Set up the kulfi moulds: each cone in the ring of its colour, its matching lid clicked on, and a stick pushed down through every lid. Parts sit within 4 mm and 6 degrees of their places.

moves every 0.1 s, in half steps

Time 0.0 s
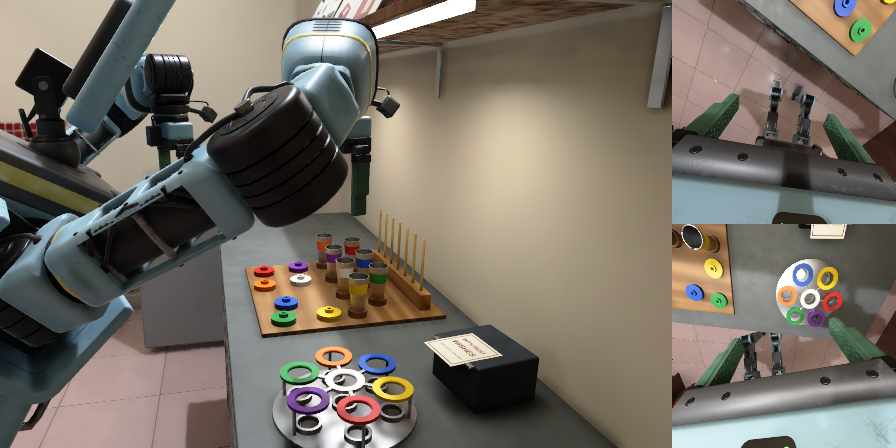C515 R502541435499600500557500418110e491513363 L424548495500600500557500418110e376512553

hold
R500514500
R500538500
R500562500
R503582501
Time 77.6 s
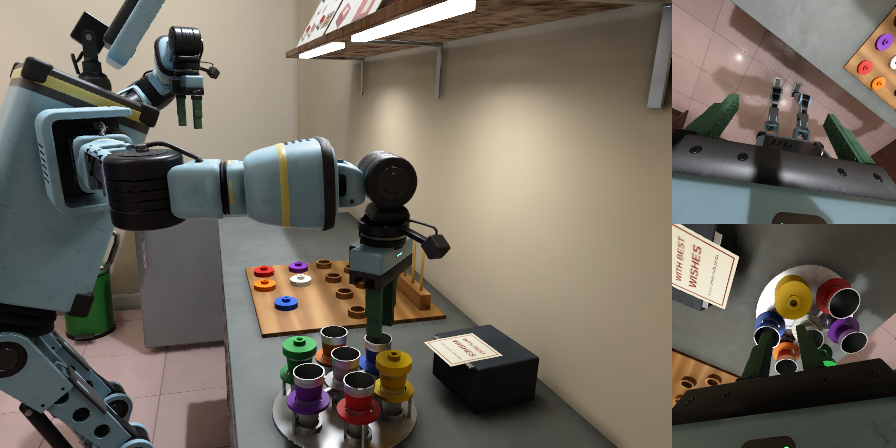C515 R518582421500600500454500411032e442530411 L403525598500600500558500418110e360503653

R449508596500474500500e475508483
R449510596500474500500e481502488
R449512596501474502500e490502495
R448514597501474502500e499502498
R449516596501474502500e504502502
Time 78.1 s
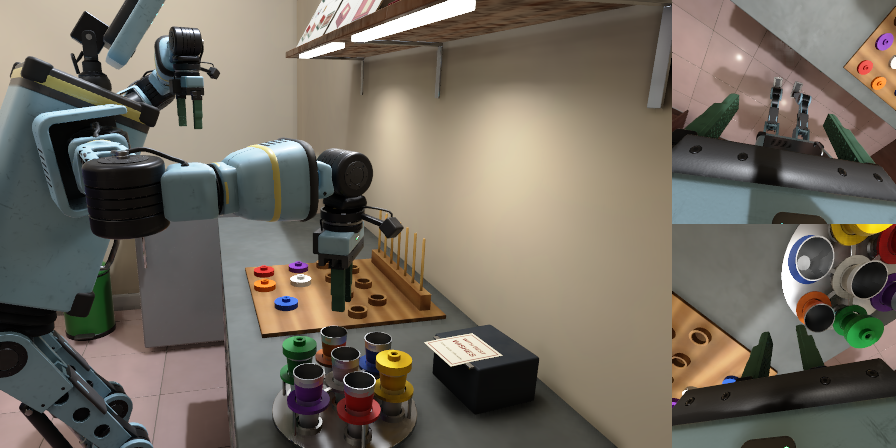C515 R504585447500600499477499403032e437532408 L403525598500600500558500418110e360503653

R451518595502476499500
R451522595500476500500
R449522596501474502500
R452522592501474502500
R452522592500474500500
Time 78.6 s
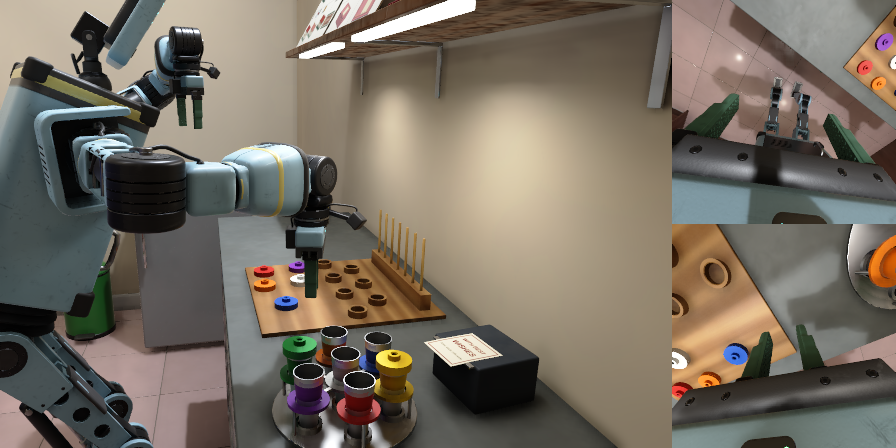C515 R490590473500600499501499400032e443531412 L403525598500600500558500418110e360503653

R452522592502476499500
R451522595503476501500
R453522591501476502500
R460522575500478500500
R470520554500484500500e537496536
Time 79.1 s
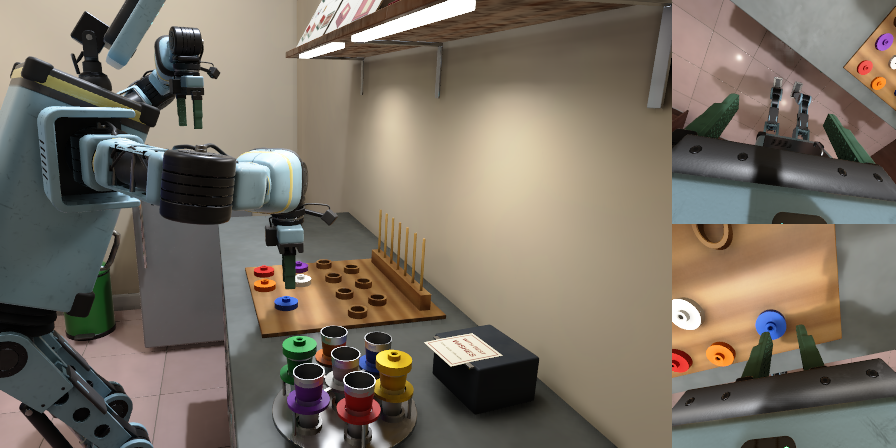C515 R478597497500600500523500403032e457531423 L403525598500600500558500418110e360503653

R485512528
hold
hold
hold
R500500500
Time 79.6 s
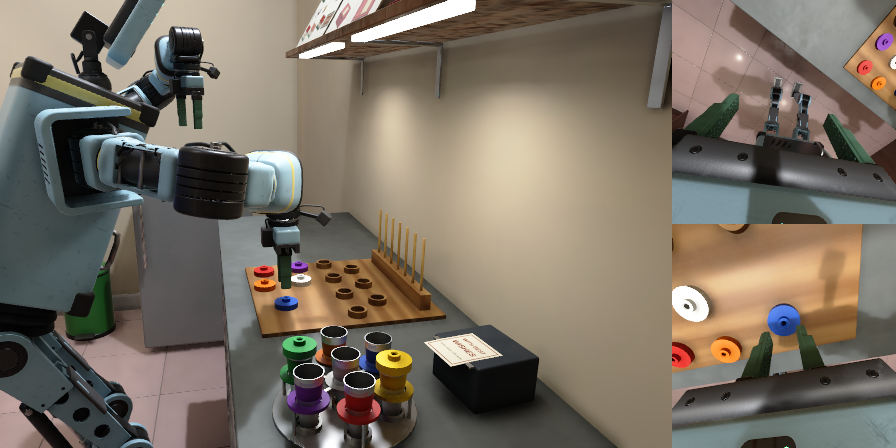C515 R476598501500600500526500404032e459530426 L403525597500600500558500418110e360503653

hold
R500510500500498500500
R503528498
R503540498
R503542501
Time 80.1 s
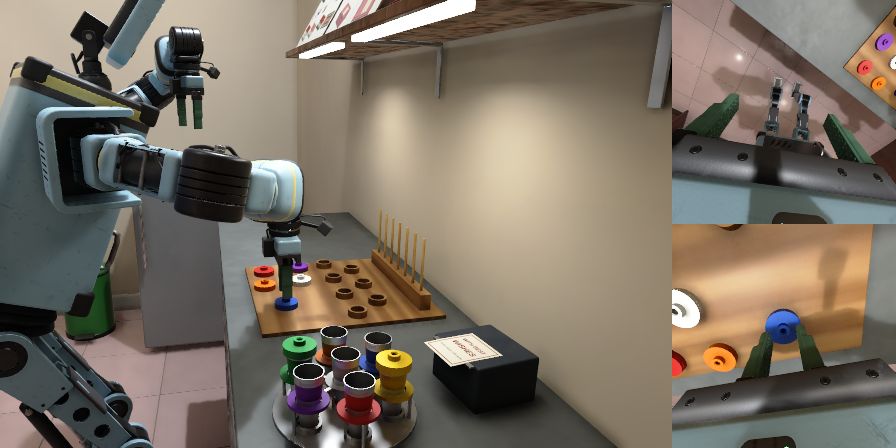C515 R476604500500600500527500404032e460531427 L403525597500600500558500418110e360503653

R500534500500500500468
R500518500
hold
hold
hold
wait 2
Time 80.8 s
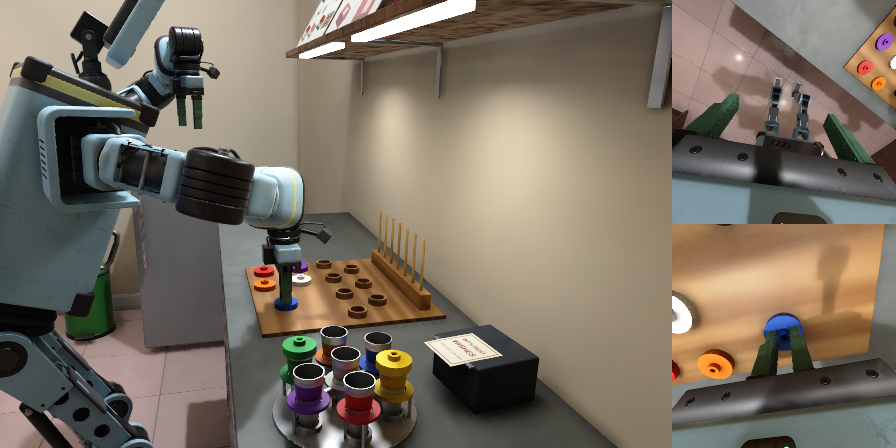C515 R476607501500600500527500404017e461532427 L403525598500600500558500418110e360503653

R505478492500502500500
R514454482499506498500
R533452455500516496500
R551464428500528493500
R562470414500532493500
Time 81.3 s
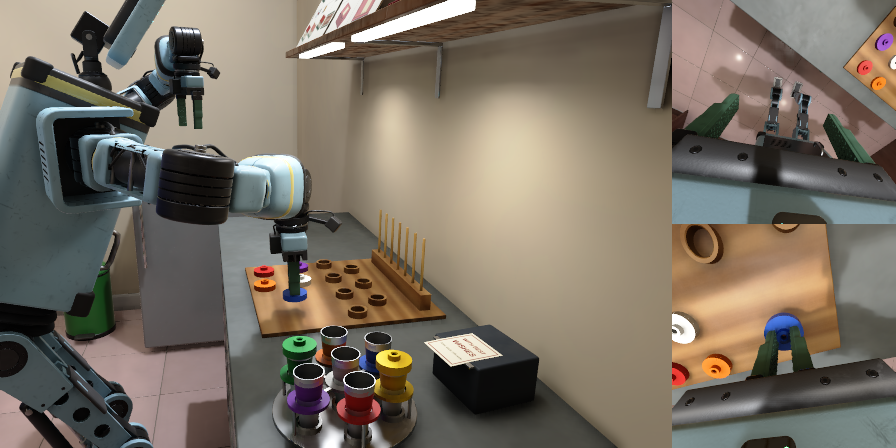C515 R483598491503600500515499401017e454531420 L403525598500600500558500418110e360503653

R565470412498532494500
R565470412497532492500
R562470414497532492500
R563470413497532492500
R563470413497532492500e482504486
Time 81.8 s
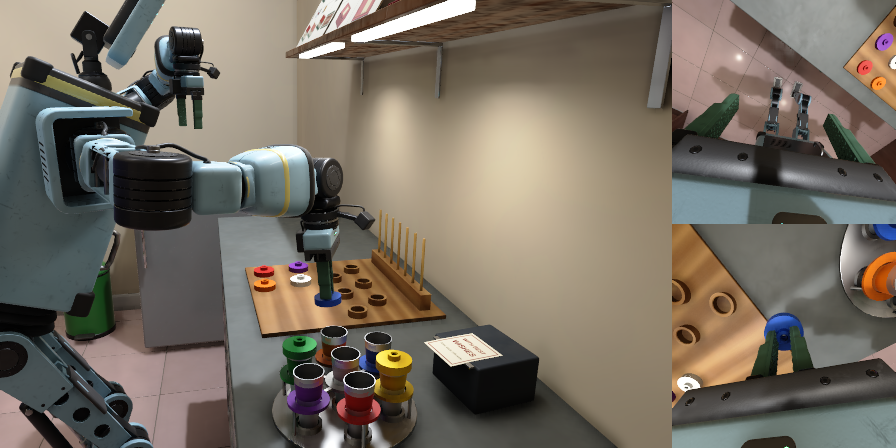C515 R501590467509600497484498401017e444530412 L403525598500600500558500418110e360503653

R563472413499532491500e486506490
R564470415499532491500e494502494
R563468413499532491500
R562472414497532492500
R553476426498528494500
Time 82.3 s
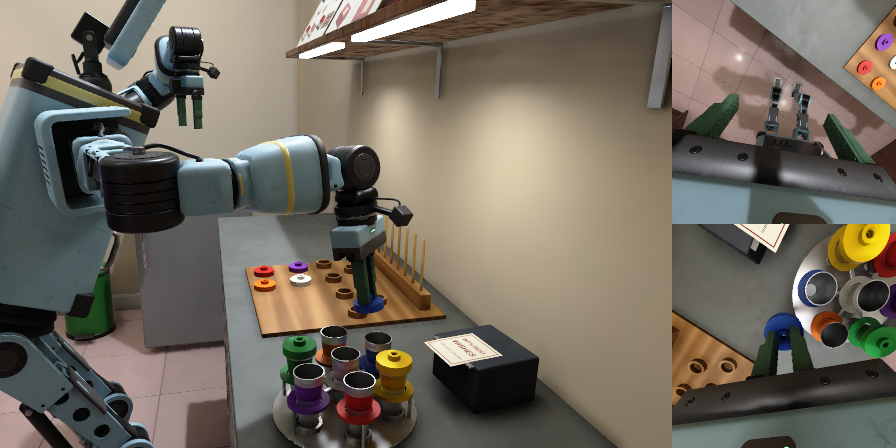C515 R518582443514599492455500411017e442530411 L403525597500600500558500418110e360503653

R541480446498520494500
R522490472498510497500
hold
R500500500
hold
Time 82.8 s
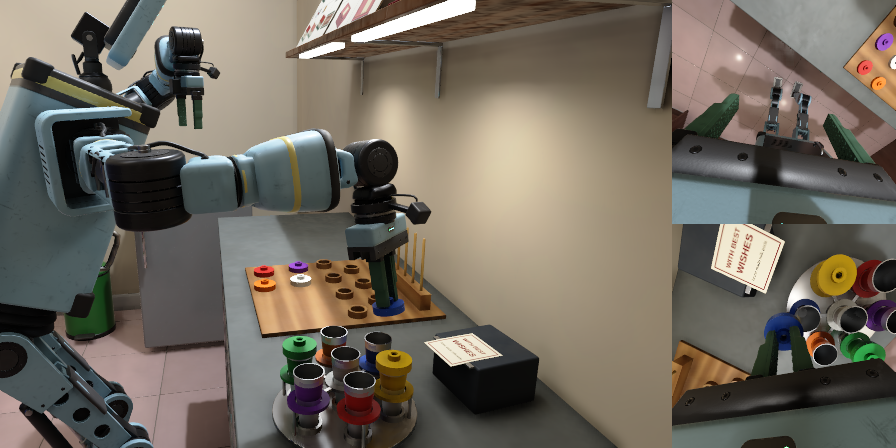C515 R524579436516598490447500415017e443530412 L403525598500600500558500418110e360503653

R498502497
R482510478
R468518461e462512477 Le501500502
R473522465
R486522481
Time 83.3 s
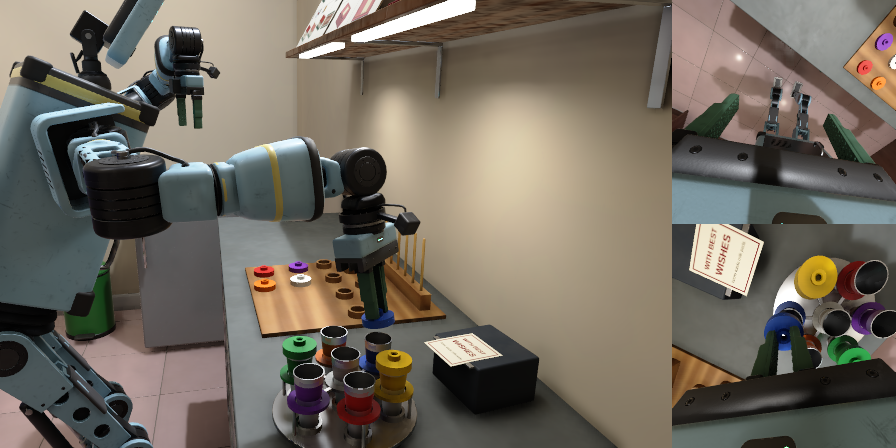C515 R519582430517598490447500415017e437532408 L403525597500600500558500418110e360503653

R495524492
R501518497
R505510497
R508504495501500502500
R510504496505500508500
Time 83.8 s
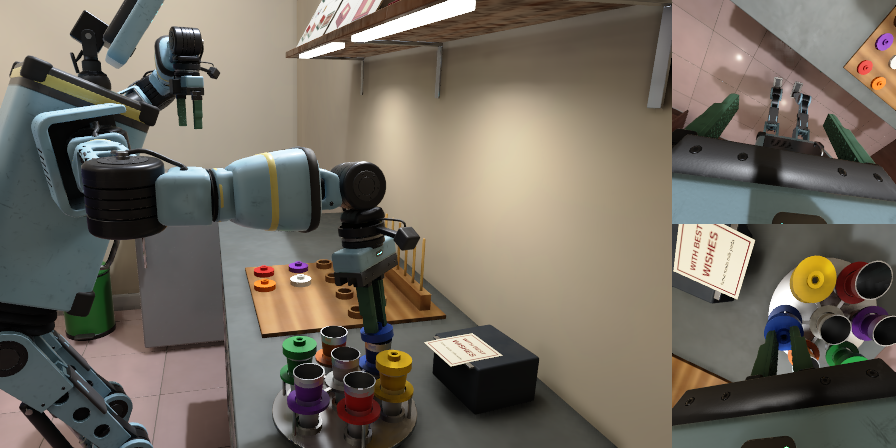C515 R519586428516598490447500415017e437532408 L403525597500600500558500418110e360503653

R504504500511500517500
R500506500513500520500
R498508501513500520500
R497512502507500512500
R498514501
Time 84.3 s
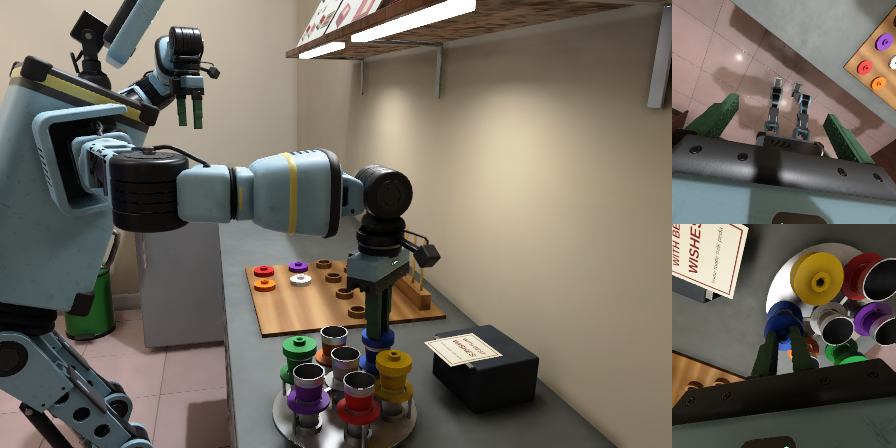C515 R520589428500600500447500415017e443531412 L403525597500600500558500418110e360503653

R497514499
R499518498501500502500
R499518498
hold
hold
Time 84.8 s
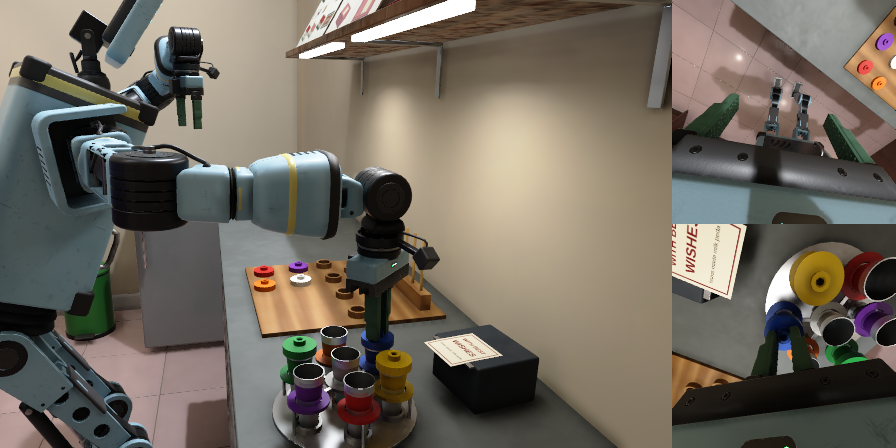C515 R519589428501600500447500415017e444531412 L403525598500600500558500418110e360503653

hold
R500508500501500502515
R498496501
R496474505
R489454516500498500500
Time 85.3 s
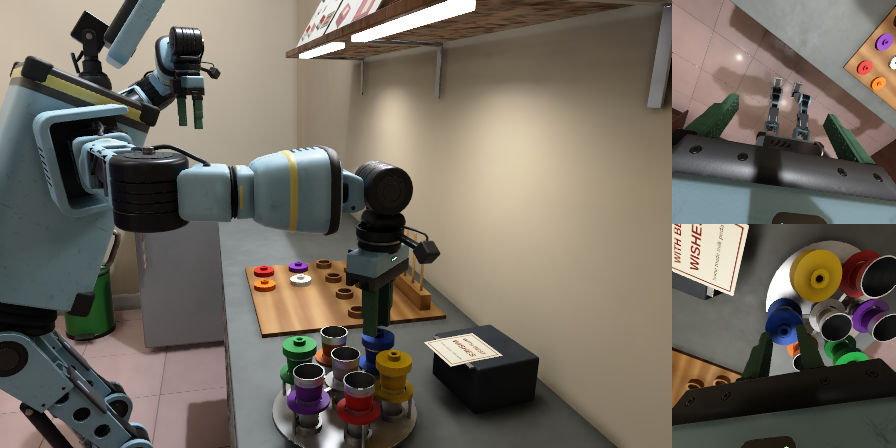C515 R519585429500600500447500415032e443531412 L403525597500600500558500418110e360503653

R470464547500490500500
R455488578500482500500
R446506591500478500500e486506490
R445512593500476500500e493508493
R447514592501476502500e499504498
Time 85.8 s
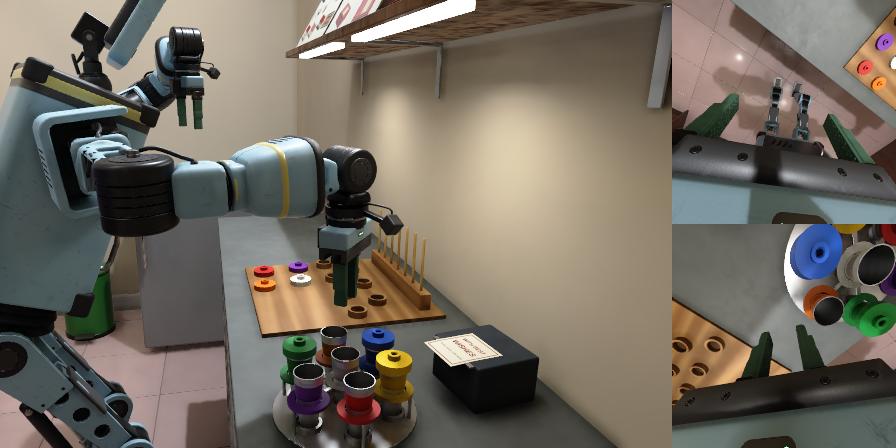C515 R507584448500600499461499408032e440531410 L403525598500600500558500418110e361503653

R445516593503478501500e505500504
R443518593501478502500e511498507
R444518592500478500500e520498513
R449516591500478500500
R446516591501476502500
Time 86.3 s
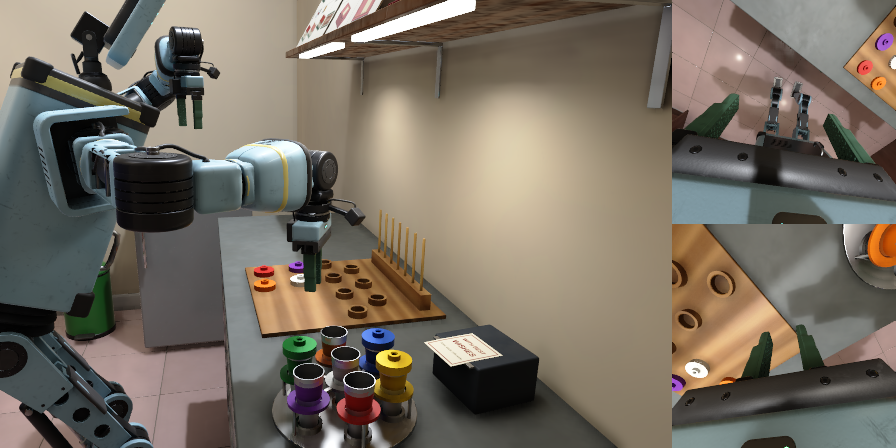C515 R491588476500600499484499401032e444531412 L403525597500600500558500418110e361503653

R446516591503478501500
R444516592502478499500
R445516593500478500500
R447516592500478500500e558494555
R446516591501478502500e559492567
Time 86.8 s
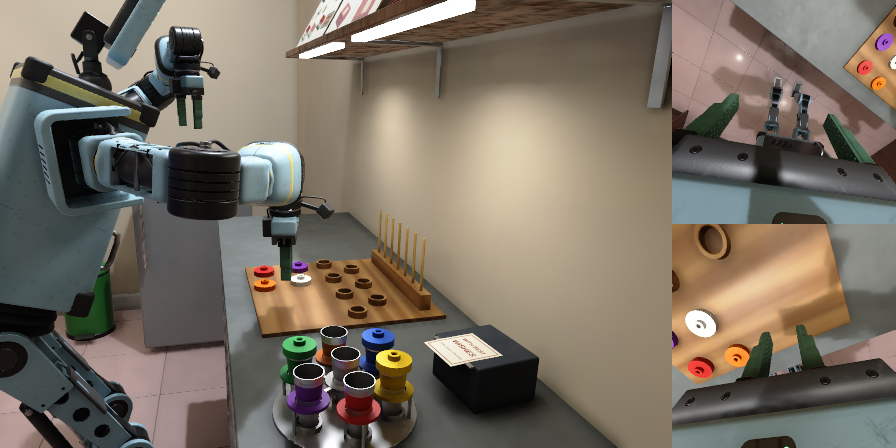C515 R476593501500600500505500400032e457530424 L403525598500600500558500418110e361503653

R446516591501476502500e560494576
R446518591500476500500
R449516589500478500500
R455516575501482502500
R467516556502486499500
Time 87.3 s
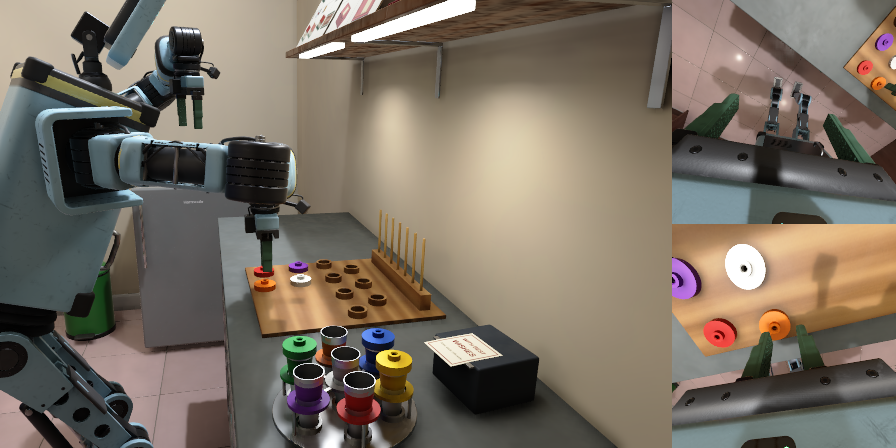C515 R462598523500600499525500403032e472530446 L403525598500600500558500418110e361503653

R483510530502492499500
hold
hold
hold
R501518497
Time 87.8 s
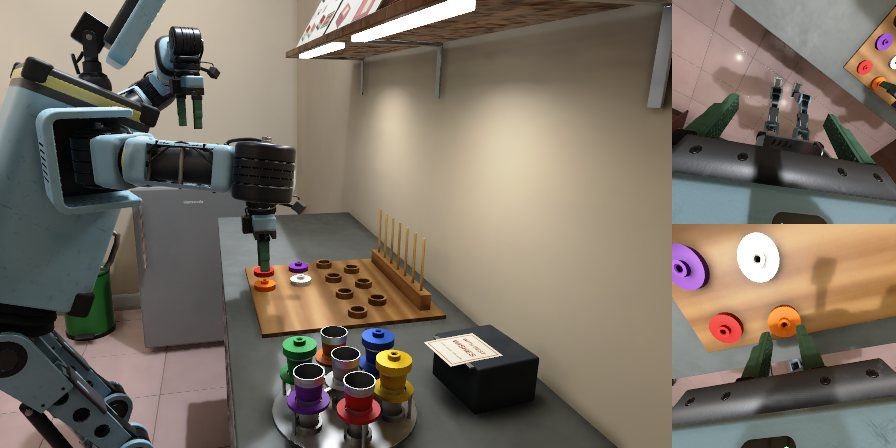C515 R461599525500600500527500404032e474530450 L403525597500600500558500418110e361503653

R501538497
R501544497e500512504
R502538499500500500468
R500524500
R500512500
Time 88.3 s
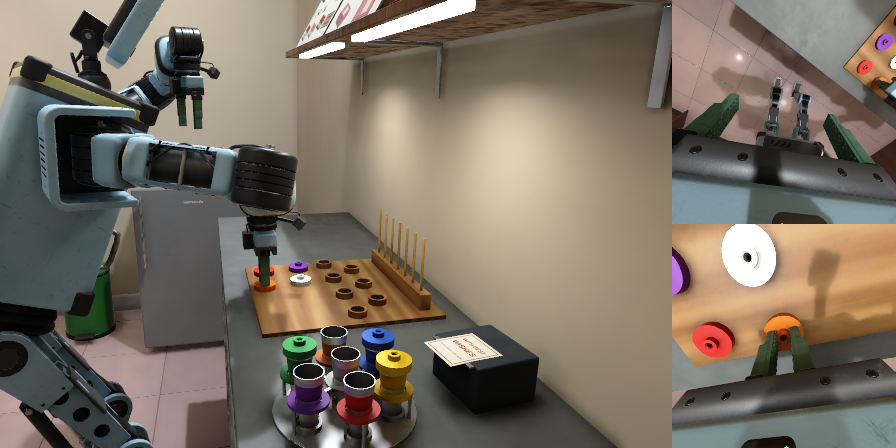C515 R461607525500600500527500404017e474533451 L403525597500600500558500418110e360503653

R500506500
hold
hold
R502482496
R508460486500504500500
R524456456501512497500
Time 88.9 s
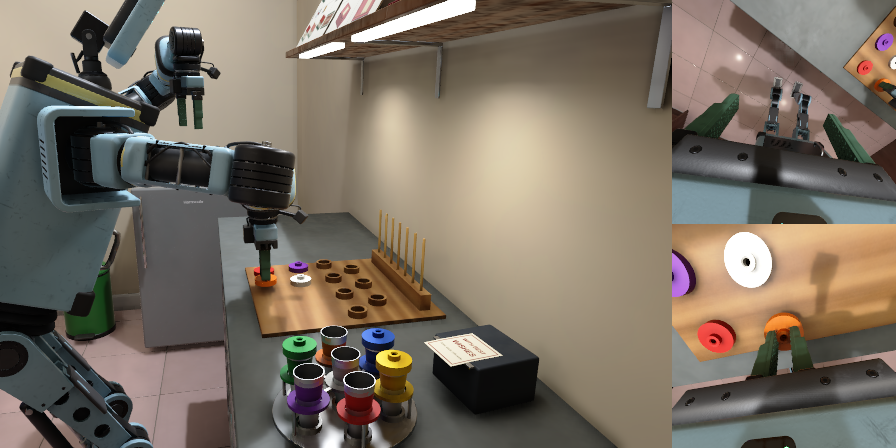C515 R462602523500600500525500403017e474532449 L403525598500600500558500418110e360503653

R540466425500520496500
R546474412498524494500
R548476411498526494500
R546476412498526494500
R548476411498526494500
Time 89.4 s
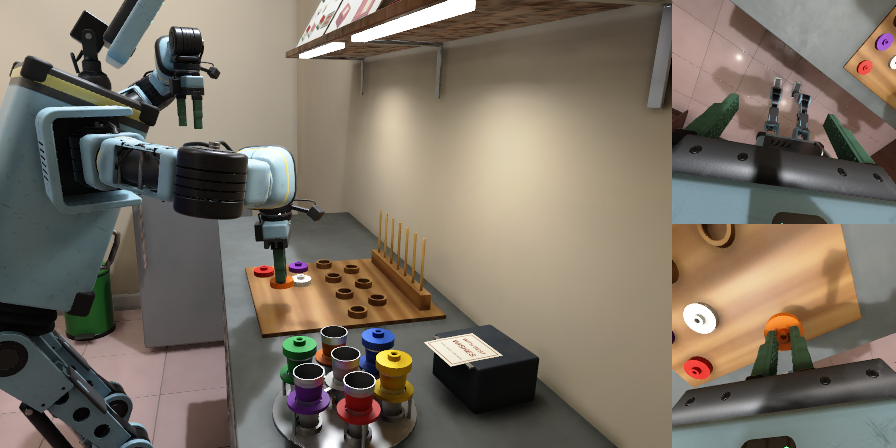C515 R475595499506600499501499400017e459530426 L403525598500600500558500418110e360503653

R548476411498524494500
R546478412498524494500
R546476412498526494500
R548476411498526494500e449508461
R548476411498526494500e452512469 Le500498500
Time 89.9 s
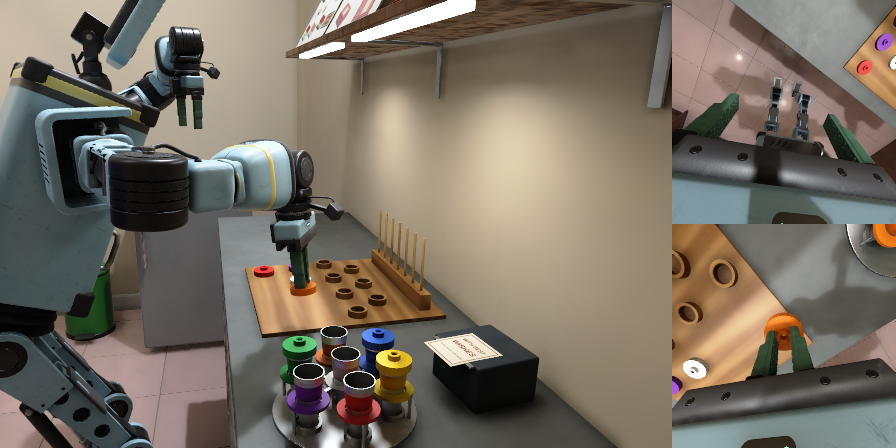C515 R488588474510599496478498403017e443531412 L403525598500600500558500418110e361503653

R548478411498526494500e458510474
R548476411498524494500e466506479
R547480409497524495500
R548476411498526494500
R546478412498526494500
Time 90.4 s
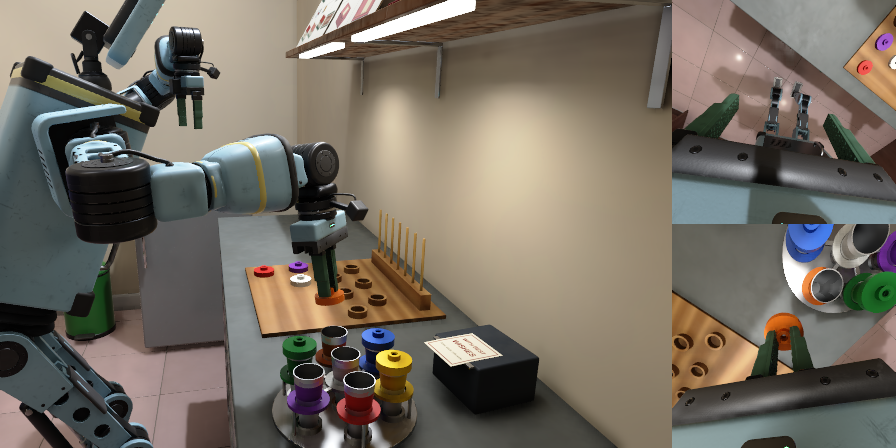C515 R501582450514599492455499411017e434532406 L403525598500600500558500418110e360503653

R538480429498520494500
R530484446500514496500e496504498
R515492472499508498500e500506500
hold
R500500500
